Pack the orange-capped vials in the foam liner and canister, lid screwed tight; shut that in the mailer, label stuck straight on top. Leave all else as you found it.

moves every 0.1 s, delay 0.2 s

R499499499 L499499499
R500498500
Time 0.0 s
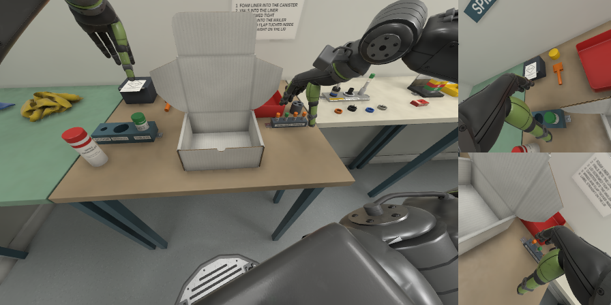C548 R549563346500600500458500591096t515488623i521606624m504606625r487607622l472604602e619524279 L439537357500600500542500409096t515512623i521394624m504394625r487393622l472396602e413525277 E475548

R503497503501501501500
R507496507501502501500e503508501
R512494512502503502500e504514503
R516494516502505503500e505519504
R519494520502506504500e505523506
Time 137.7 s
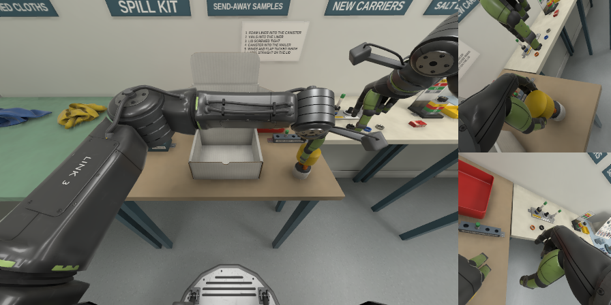C546 R588562340499600500547500588052t515501624i516592626m506544574r490540566l478539559e626545269 L560582330506599508436510424050t515486624i524420625m506422625r490457556l478458551e462540311 E500546

R499498500500501500500
hold
hold
hold
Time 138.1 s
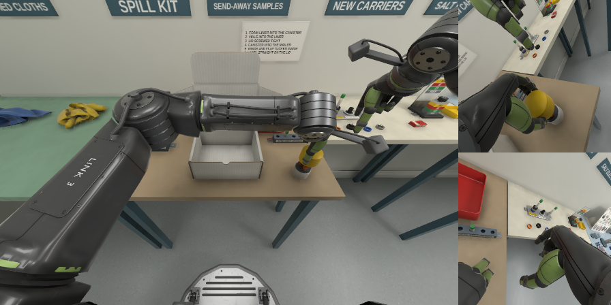C546 R589561340500600500551500586052t515501624i516592626m506544574r490540566l478539559e626545270 L561584330507599508435510424050t515486624i524420625m506422625r490457556l478458551e464541311 E500546

hold
hold
R498498498 L498498499
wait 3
Ri500501500
Rt500497500i501504500m499500508 Lt500482497i499509499m501508498
Rt500493500i504508500m499509530
Rt500489499i506511499m499538546
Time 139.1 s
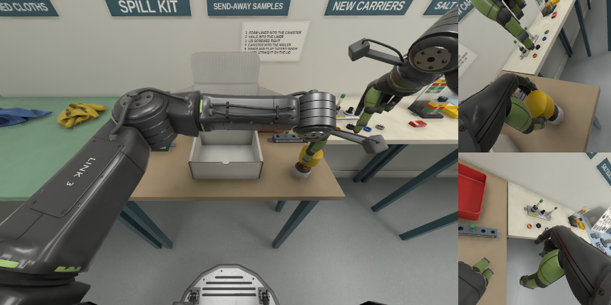C546 R589561340500600500551500586052t515501624i516592626m506544574r490540566l478539559e625545270 L561583330507599508435511424050t515486624i524420625m506422625r490457556l478458551e464541311 E500546

Rt500490499i507509499m501559539
Rm501546520
Rm501528503
hold
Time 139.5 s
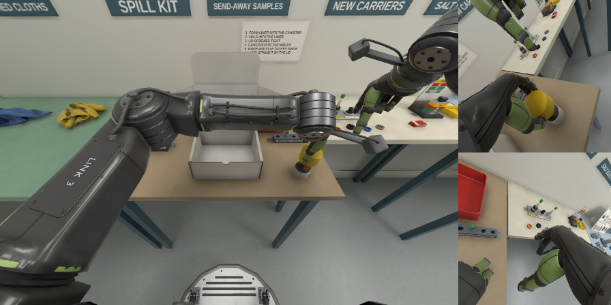C546 R589561340500600500551500586086t515490624i522604625m505578623r490540566l478539559e625545270 L561583330507599508435511424050t515486624i524420625m507422625r490457556l478458551e464541311 E500546

hold
hold
L498500499
L498502499
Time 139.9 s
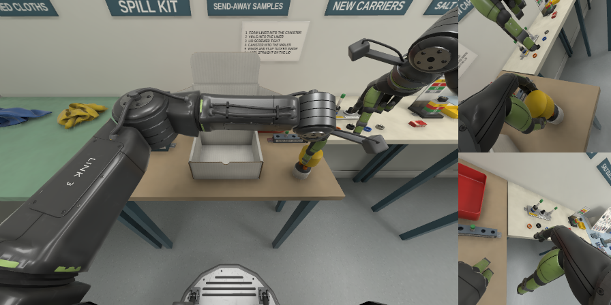C546 R589561340500600500551500586096t515488623i524604625m506606626r490540566l478539559e625545270 L561583330507599508435511424050t515486624i524420625m507422625r490457556l478458551e464541311 E500546

L498506499t502482498
L498508499
L498509500
L498510499
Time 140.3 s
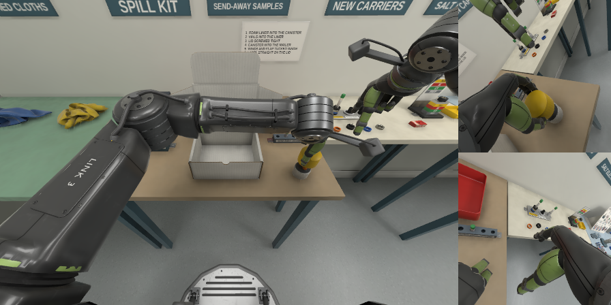C546 R589561340500600500551500586096t515488623i524604625m506606626r490540566l478539559e625545270 L561586330507599508435511425050t515486624i524421625m507422625r490457556l478458551e463542311 E500546

L498510499
L499509499
L499508499
L499507498
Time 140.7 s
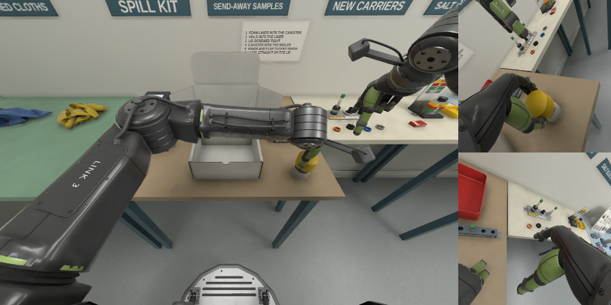C546 R589561340500600500551500586096t515488623i524604625m506606626r490540566l478539559e625545270 L560590330507599508435511424050t516486624i524420625m507422625r490457556l478458551e463545312 E500546

L499505499
L499503499
hold
hold
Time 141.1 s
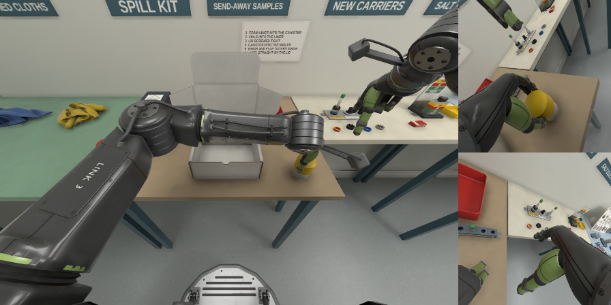C546 R589561340500600500551500586096t515488623i524604625m506606626r490540566l478539559e625545270 L560594330507599508435511424050t516486624i524420625m507422625r490457556l478458551e463547312 E500546

hold
hold
hold
hold
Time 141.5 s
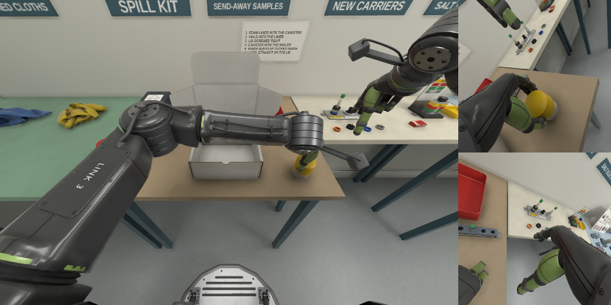C546 R589561340500600500551500586096t515488623i524604625m506606626r490540566l478539559e625545270 L560594330507599508435511424050t516486624i524420625m507422625r490457556l478458551e463547312 E500546

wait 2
R498499499t500502501i500499501m500499500 Lt502483497m500508499
R497500498500498500500t500509501i500488500m500488499 Lt501492499i499504499m500504499
R497501498500495500500t500510501 L499498499t500501500i500499500m500499500
R495502498500491500500t500506501i500496500m500490500 L499495499t499502500i500498500m500498500
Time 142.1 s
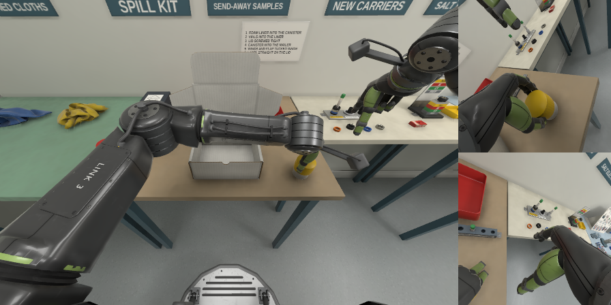C546 R589561340500600500551500586096t515488623i524604625m506606626r490540566l478539559e625545270 L560594330507599508435511424050t516486624i524420625m507422625r490457556l478458551e463547312 E500546

R493503497500488500500i500499500 L499491499m500499500
R492504496500485500500 L496486499500499499500t500502500i500497500m500497500
R491506495500482500500t500500499e506503487 L492483500499497498500t500506500i500494500m500493500r500501502l500501501
R490506496501481500500t500502499e506501486 L485481499498496495500t500507500i500493500m500491500
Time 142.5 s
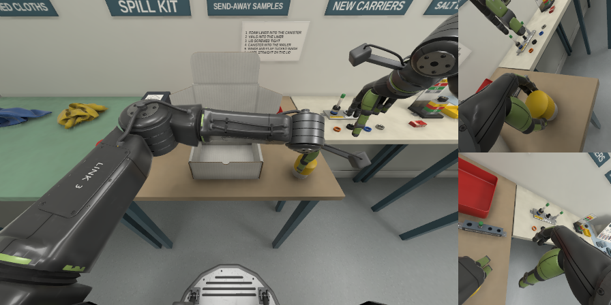C546 R587563339500600500540501592081t515498626i524594626m506593625r490540566l478539559e627546268 L560592330507599508435511424054t515488624i524418625m507420625r490457556l478458551e463547312 E500546

R490506496501482500500t500503500 L479482499497494493500r500500505l501502505
R489506496500482500500t500499500 L474485499495492491500r500501504l501501503e471498503
R490506496500481500500t500504501i500497500m500497500 L471489499494490489500r500501507l501501506
R491506496500481500500t500502500i500501500m500500499 L471491499494489487500
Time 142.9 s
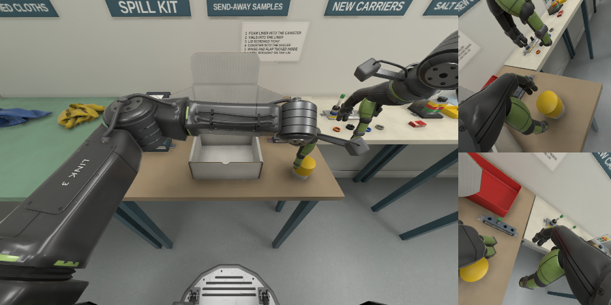C546 R583566338500600500513500599078t515499624i524592625m506592625r490540566l478539559e629547263 L555585330514599506441513420068t515495624i524412625m507411625r490458558l478459553e456545313 E500546

R491505495500482500500t500505500i500498500m500498500 L472492499495490487500r500501504l500501504
R491506495500482500500t500509500i500496500m500496500r500500497l501501498 L473493498495490488500
R490507496500481501500t500499500i500501500m500501501r500500501l501500500 L472492498494489488500
R490506496500481501500m500503500r500500501 L470492498494489488500
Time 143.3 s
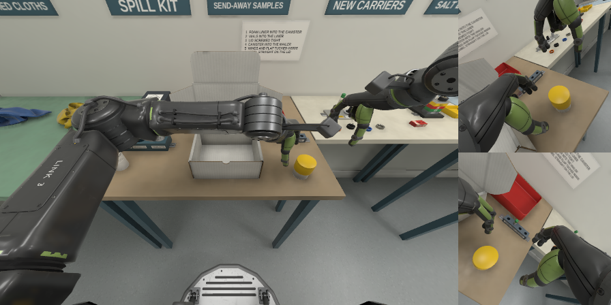C546 R579569336501600500484501599075t515502625i524591626m506591625r490540566l478539559e630549261 L543580329531595501457515411070t515496624i524411625m507411625r490460565l479461559e440547314 E500546

R491506496500482500500t500495499 L468491498494490488500e464509493
R491506496500482500500 L464489497494490487500e462509489
R490507496500482500500e500501499 L459487497494490488500e459510485
R490506495500481500500 L455486497495490489500e456508481
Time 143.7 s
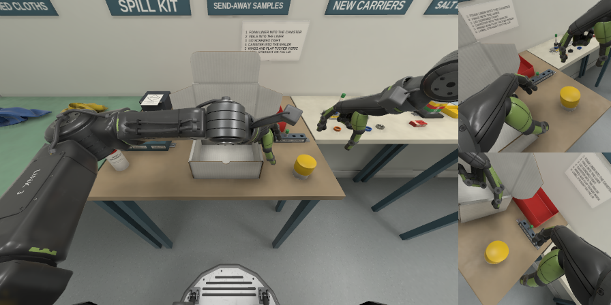C546 R575572335500600499456501590076t515502625i524592626m506592625r490540566l479539559e631550259 L531577329549587499475513404070t515496624i524411625m507411625r490460566l478461559e425553311 E500546

R490505496501481500500 L453483497495491489500e455503476
R490507496500482500500 L452484496495492490500e452502471
R490506495500482500500 L451482496496492491500
R490506495500481500500 L451482496497493492500
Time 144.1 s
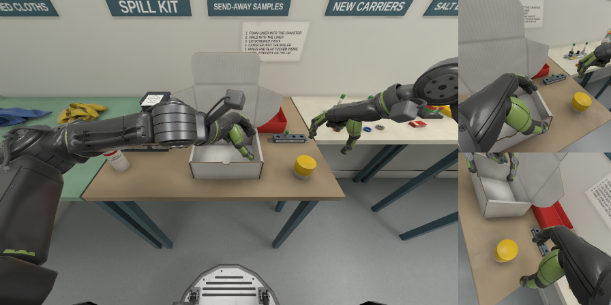C546 R571576333500600500433500574076t515501624i524592626m506593625r490540566l479539559e631551260 L513571328564577501492508401070t515496624i524411625m507411625r490460566l478461559e405556303 E500546

R490507496500481500500 L453483497497495493500
R490507496500482500500 L458485497497496495500
R491506496500482500500 L465487497498496496500
R491506496500481500500 L476490498498497497500
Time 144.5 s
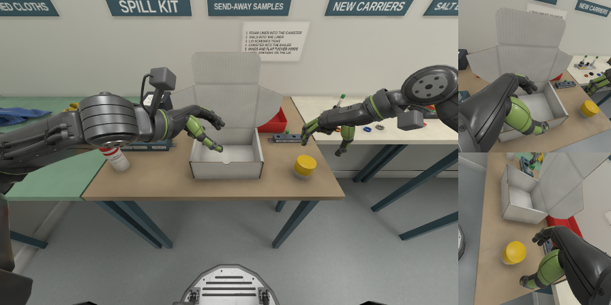C546 R567579332500600500414500552077t515501624i524592626m506593625r490540566l479539559e630553263 L492563327573568505504503400070t515496624i524411625m507411625r490460566l478461559e386556286 E500546

R491506496500482500500 L485494499499499498500
R492506496500484500500 L493497499
R493505497500486500500 L497499499
R495503498500490500500 L500499499500500500500
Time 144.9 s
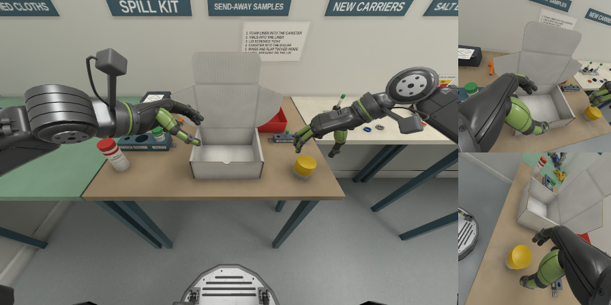C546 R564582330500600500403500526077t515501624i524592626m506593625r490540566l479539559e628555269 L481559326576565506508500400070t515496624i524411625m507411625r490460566l478461559e378555275 E500546

R497502498500494500500
hold
hold
hold
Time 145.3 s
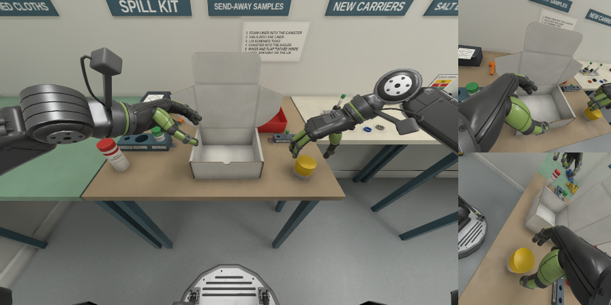C546 R561584330500600500400500510077t515501624i524592626m506593625r490540566l479539559e626556272 L480559326576565506508500400070t515496624i524411625m507411625r490460566l478461559e377555274 E500546

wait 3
R501499499 L500500499
hold
L500499499
hold
R499499499t500504500i500496500m500496500
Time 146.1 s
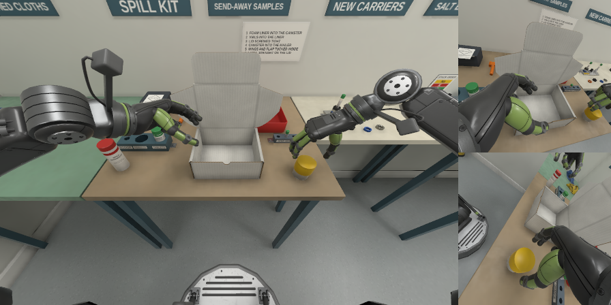C546 R562584329500600500400500510077t515501624i524592626m506593625r490540566l479539559e626556272 L480559326576565506508500400070t515496624i524411625m507411625r490460566l478461559e377555274 E500546

R498501499t500511501r500500499
R497503499t500503500r499500500
R497508498t500512500i500495500m500494500r500500499l500500499
R497512498t500497500i500499500m500499500r500500501l500500501
R498515499i500501500m500501500l500500501e501501498
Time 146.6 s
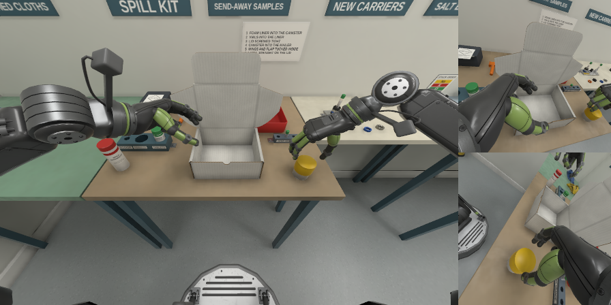C546 R561586329500600500400500510066t515508625i524588626m506589625r490540566l479539559e626556272 L480559326576565506508500400070t515496624i524411625m507411625r490460566l478461559e377555275 E500546

R499516499
R500512499
R500508499
R500503499
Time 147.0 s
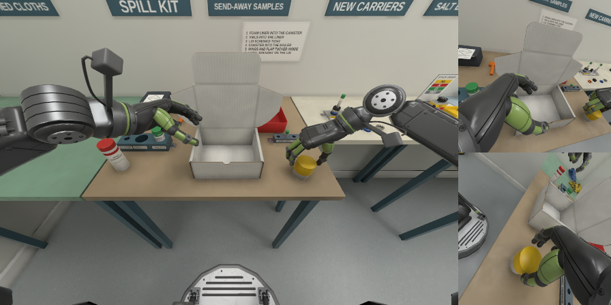C546 R560593329500600500400500510068t515506625i524588626m506588625r490540566l479539560e626557271 L480559326576565506508500400070t515496624i524411625m507411625r490460566l478461559e377555275 E500546

hold
hold
Rt500504500i500496500m500495500
hold
Ri500496500m500495500
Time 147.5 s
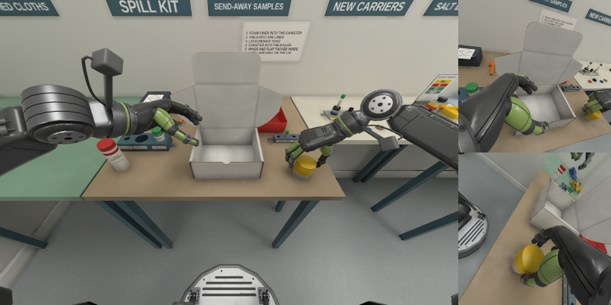C546 R560594329500600500400500510068t515505625i524588626m506588625r490540566l479539560e626558270 L480559326576565506508500400070t515496624i524411625m507411625r490460566l478461559e377555275 E500546

Rt500503500i500495500m500495500
Rt500503500m500495500
Rt500504500i500495500m500495500
Rt500504500i500495500m500495500
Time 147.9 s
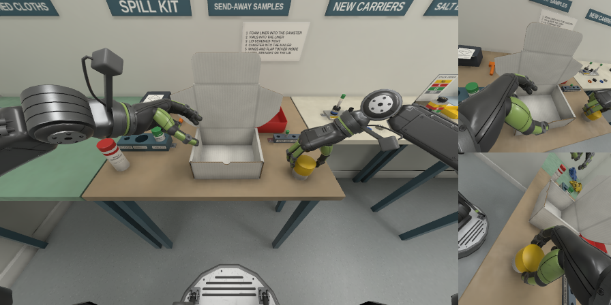C546 R560594329500600500400500510057t515509625i524582626m506581625r490540566l479539560e626558270 L480559326576565506508500400070t515496624i524411625m507411625r490460566l478461559e377555275 E500546

Rt500499500i500495500m500498500
Rt500506499i500497499m500497499r500500499l500500499
Rt501522497i499492499m500492498r500500497l500500497
Rt503535493i499486498m500486496l501500497
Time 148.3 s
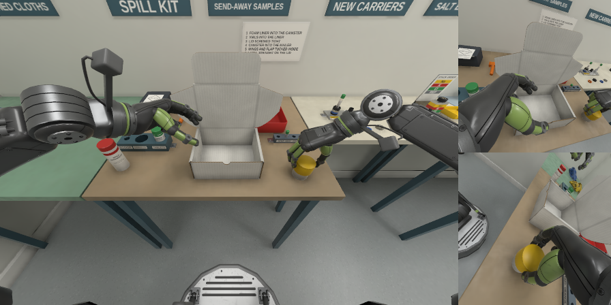C546 R560594329500600500400500510053t515510625i524578626m506578625r490540566l479539560e626558270 L480559326576565506508500400070t515496624i524411625m507411625r490460566l478461559e377555274 E500546

Rt503536491i498483497m500484495r500500497
Rt503537490i498480496m499481494r500500497l501501497
Rr500500497
Rr500500497l500500498
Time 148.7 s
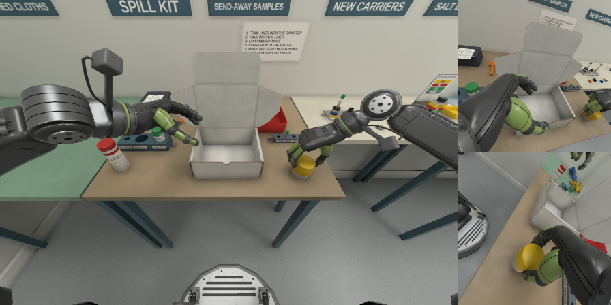C546 R560594329500600500400500510049t515514624i524578625m506577625r490540563l479539557e626558270 L480559326576565506508500400070t515496624i524411625m507411625r490460566l478461559e377555275 E500546

Rr500500497l500500498
hold
R500500499r500501497l500501498
R500504499
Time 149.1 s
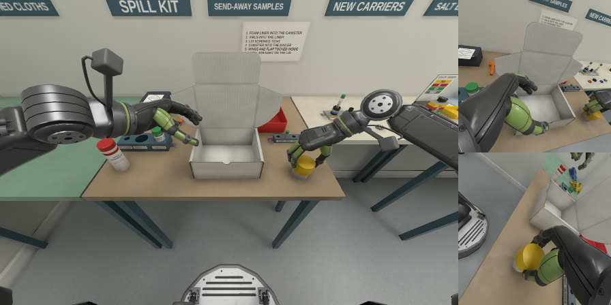C546 R560594329500600500400500510049t515514624i524578625m505577625r490540559l479540554e626558270 L480559326576565506508500400070t515496624i524411625m507411625r490460566l478461559e377555275 E500546

R500508499500503500500
R500509499500519499500i498480496r499501499l500501499
R501508500499537499500
R501507499499545500500
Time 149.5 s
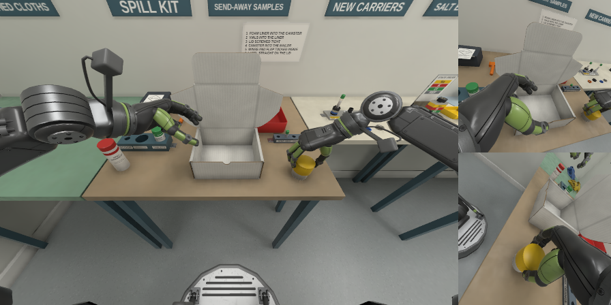C546 R560595330500600500401500511049t515513624i524578625m505576625r490541557l479541552e627558270 L480559326576565506508500400070t515496624i524411625m507411625r490460566l478461559e378555275 E500546

R501506499500546500500m500482495r500502499
R501506499500547500500
R500507499499547500500
R500507499499547500500
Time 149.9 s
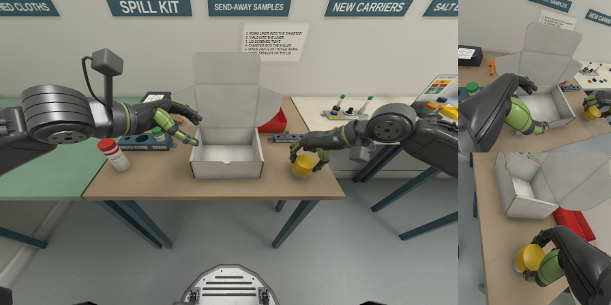C546 R560595330501600500432500573049t514513624i524577625m506576625r490542556l478542551e631556262 L480559326576565506508500400070t515496624i524411625m507411625r490460566l478461559e378555275 E500546

R500507499499547500500
R499506499499547500500
R499506499499547499500
R499507499500547499500
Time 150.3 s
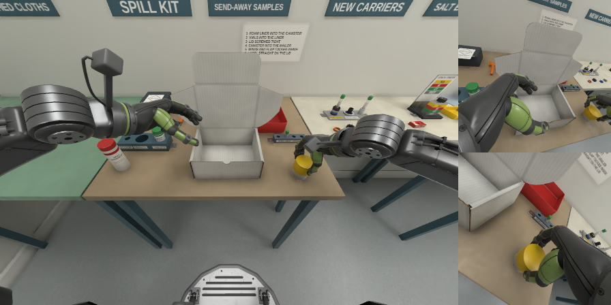C546 R560595330500600500495500600049t513513624i524577625m506577625r490543556l478542551e629557266 L480559326576565506508500400070t515496624i524411625m507411625r490460566l478461559e378555275 E500546

R498507498500547499500t507537490
R498506498499547500500
R498506499499546500500
R499506500499546499500t504537490
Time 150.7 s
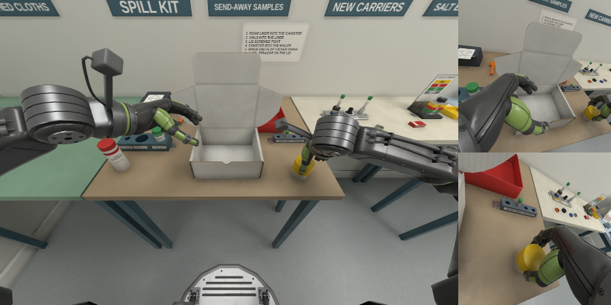C546 R560595330499600501561500579049t513513624i524577625m506577625r490543556l478542551e618560284 L480559326576565506508500400070t515496624i524411625m507411625r490460566l478461559e378555275 E500546

R501505500499547499500
R501505500500542499500
R501505500500524499500
R501505500499508500500
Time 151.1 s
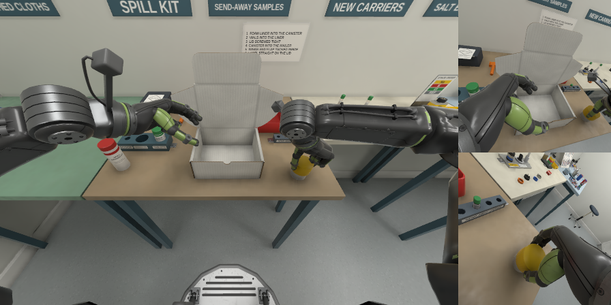C546 R560595330500600500598500522049t513513624i524577625m506577625r490543556l478542551e606542296 L480559326576565506508500400070t515496624i524411625m507411625r490460566l478461560e378555275 E500546

hold
hold
R501500500500500500500t506535491i498482496m500482495
Rt503517498i499491499m500491498
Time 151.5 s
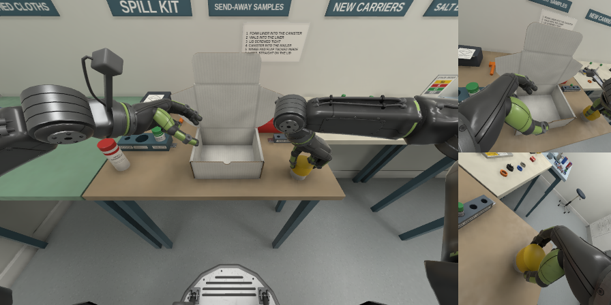C546 R560595329500600500600500508049t512513624i524577625m506577625r490543556l478542551e602538298 L480559326576565506508500400070t515496624i524411625m507411625r490460566l478461559e378555275 E500546

Rt499500500i500500501m499500500e499493499
R501500499t499498500i500502500m500502500 L501499499
R501500499500497500500t499497500i500504500m500505500
R501500499500479500500t500490499i500512499m501512500r500498502l500499501e505485491
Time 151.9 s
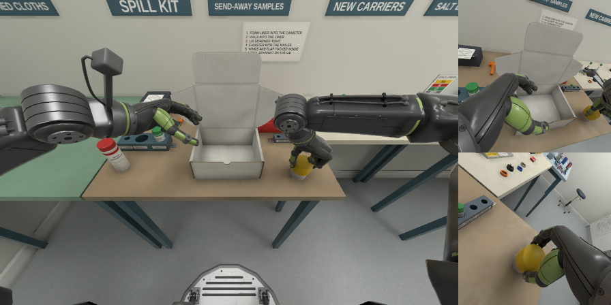C546 R560595329500600500600500508052t513511624i524578626m505577625r490543556l478542551e602536297 L480559326576565506508500400070t515496624i524411625m507411625r490460566l478461560e378555274 E500546

R501499499500460500500t501490500m501511500r500499504l501497503e515480481
R501498499500452500500t502495500i500506500m501507500r500497505l501498505
R501499499500450500500t502501500r500499506l500499503
R501499499500450500500l500500502e536508463
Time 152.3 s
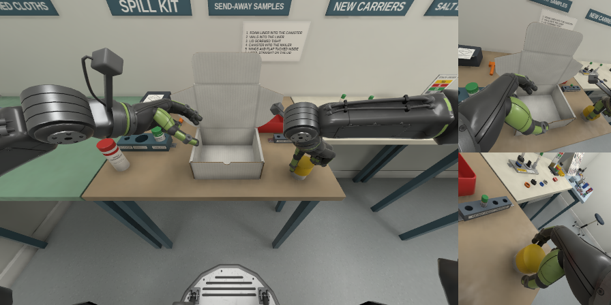C546 R560596329500600500588500547073t513502624i524589625m506589625r490541559l479539553e605531293 L481559326576564506508500400070t515496624i524411625m507411625r490460566l478461559e378555274 E500546

R501499499500451500500r500501503l500500502
R501499499500451500500r500500502
R501499499500451500500r500500502l501500502
R501499500500453500500e521516463
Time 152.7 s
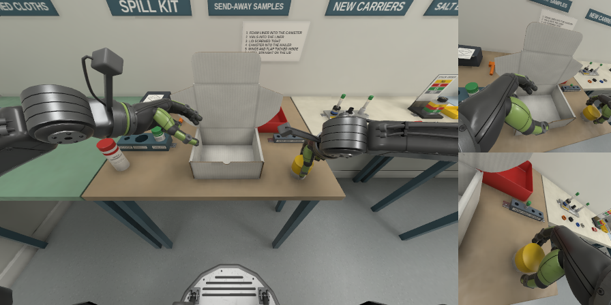C546 R560595329500600499531500595071t515504624i524589625m507590625r490541564l478539557e620534278 L480559326576565506508500400070t515496624i524411625m507411625r490460566l478461559e378555275 E500546

R501499500500457500500r500500501l500500502
R501499500499460501500
R501499500499461501500l500500501
R500499500500461501500
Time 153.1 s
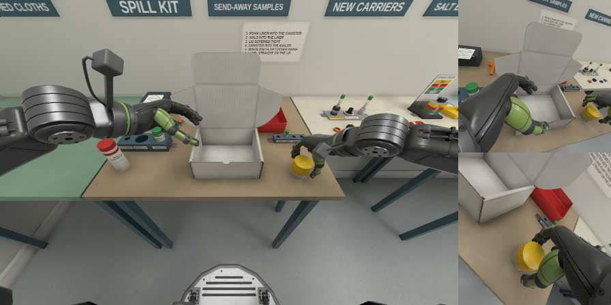C546 R560596329501600500463501593071t515504624i524589625m507590625r490540566l478539559e629542262 L480559326576565506508500400070t515496624i524411625m507411625r490460566l478461559e377555275 E500546

R500500500500461500500
R500499500500460500500
R499499500500457500500
R499500499500454500500
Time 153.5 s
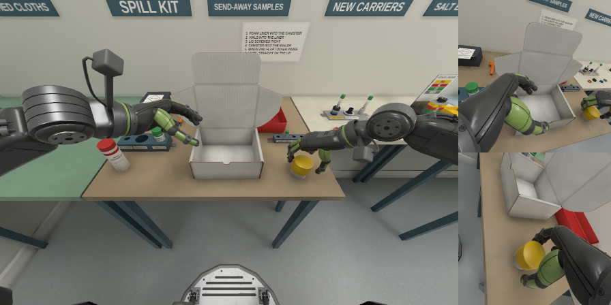C546 R560596329501600499417501556071t515504624i524589625m507590625r490540566l478539560e630544261 L480559326576565506508500400070t515496624i524411625m507411625r490460566l478461560e377555275 E500546

R499499499500462501500
R499499499500481501500
hold
hold
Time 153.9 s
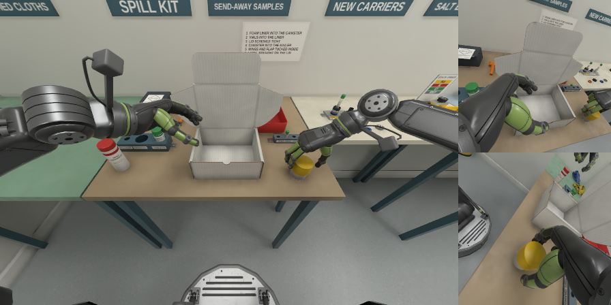C546 R560595329500600500400500502071t515504624i524589625m507590625r490540566l478539560e626545270 L480559326576565506508500400070t515496624i524411625m507411625r490460566l478461559e378555274 E500546

Rt500507500i500495500m500495500
hold
Rt500507500i500495500m500495500
Rt500505500i500495500m500495500
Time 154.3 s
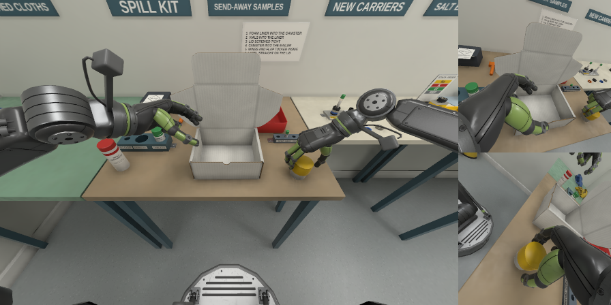C546 R560596329500600500400500501065t515507624i524587625m506587625r490540566l478539560e626545271 L480559326576565506508500400070t515496624i524411625m507411625r490460566l478461559e377555275 E500546

Rt500505500i500495500m500495500
Rt500504500i500495500m500495500
Rt500499500i500499500m500499500
Rt501513499i500494499m500495499r500500499l500500499
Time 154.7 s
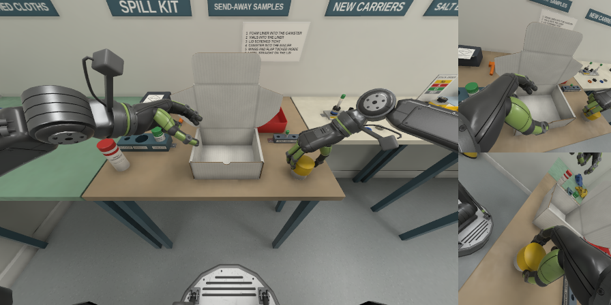C546 R560596329500600500400500501053t515513624i524581626m506581625r490540566l478539560e626545271 L480559326576565506508500400070t515496624i524411625m507411625r490460566l478461559e378555275 E500546

Rt502527495i499488498m500489497r500500497l501500497
Rt503537491i498483497m499483496
Rt503535491r500500497l501501497
Rt503536490i498480497m499481495r500500497l501501497
hold
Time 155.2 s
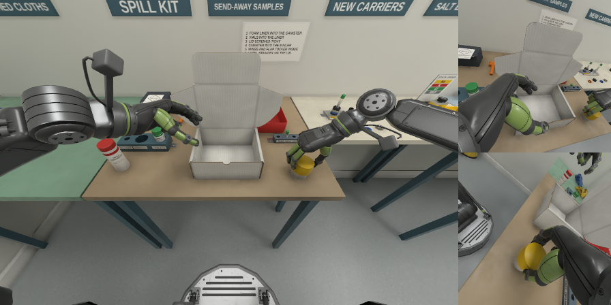C546 R560596329500600500400500501050t515516624i524580625m506580625r490540563l479539557e626545271 L480559326576565506508500400070t515496624i524411625m507411625r490460566l478461560e377555275 E500546

Rr500500497l500500498
hold
R500501499r500501497l500500498
R500506499
R500509499500510499500
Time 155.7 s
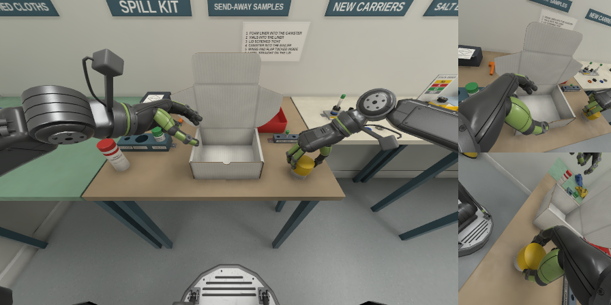C546 R560596329500600500400500501049t515515624i523579625m506580625r490540559l479540553e626545271 L480559326576565506508500400070t515496624i524411625m507411625r490460566l478461560e378555275 E500546

R501509500500529499500r499501498l500501499
R501507500500541499500
R502507499500545500500
R502506499500546500500r500502499l500501499
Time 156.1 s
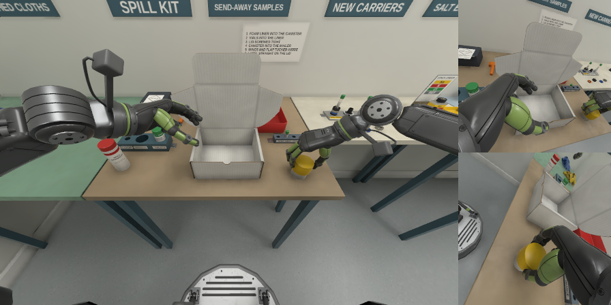C546 R560596330501600500404501529049t515515624i524579625m506579625r490542557l479541552e628545268 L481559326576564506508500400070t515496624i524411625m507411625r490460566l478461559e378556275 E500546

R501506499500546500500
R501507499500546500500
R501506500500546500500
R501506500500546500500
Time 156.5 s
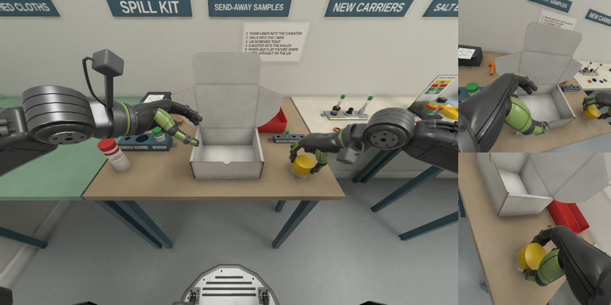C546 R560596330501600500438500578049t515515624i524579625m506579625r490543556l478542551e631546260 L481559326576565506508500400070t515496624i524411625m507411625r490460566l478461559e378556275 E500546

R501507499500546500500
R500507499500546500500
R500507499500546500500
R500506499500547500500
